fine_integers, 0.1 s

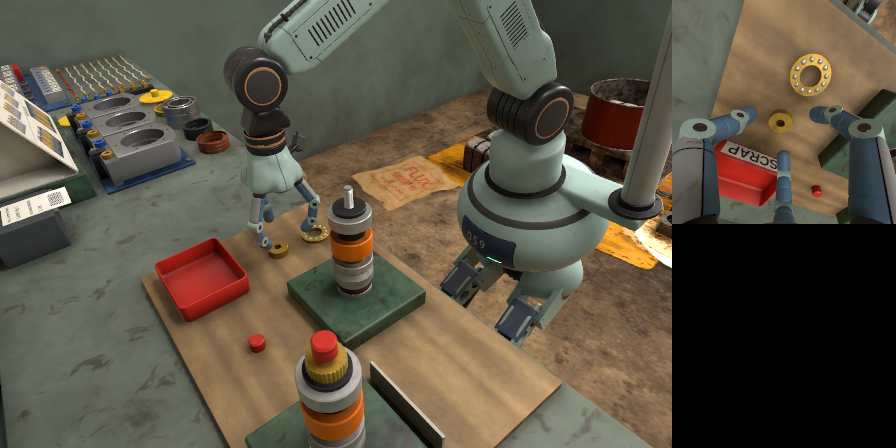R 492 -84 922, 1 0 -100, 2 100 0, 67, tips 0 -42 147, 36 20 146, -36 20 146. Base. Camera 734 474 1365, -43 -68 -60, -81 58 -7
49174,-8449,92246,263,31293,-52,6726,0,-4220,14653,3575,2044,14613,-3615,2040,14639,0,0,0

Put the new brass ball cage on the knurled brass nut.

46163,-8408,92646,267,31324,-44,7010,0,-4315,14646,3724,2111,14599,-3766,2109,14627,-3,5,1
